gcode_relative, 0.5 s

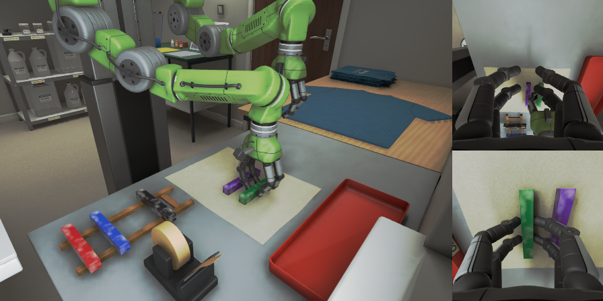R 529 1 21, 0 0 -100, -100 0 0, 19, tips 18 -18 146, 18 17 146, -18 17 146, -18 -18 146. L 471 171 167, 0 0 -100, 100 0 0, 23, tips 18 20 147, 18 -19 146, -18 -19 146, -18 19 146. Base. Camera 849 -459 425, -60 64 -48, 72 69 1

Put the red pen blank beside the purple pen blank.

T1 G91 G1 X-15.5 Y-31.2 Z43.7 A0.0 B0.4 C-7.6 S28.9
T1 M100 (thumb) 0.0 -4.6 0.0
T1 M100 (index) 0.0 4.1 0.1
T1 M100 (middle) 0.0 4.9 0.1
T1 M100 (ring) 0.0 -4.8 0.0
T2 G91 G1 X0.0 Y0.4 Z-0.1 A0.0 B0.0 C0.0 S23.7
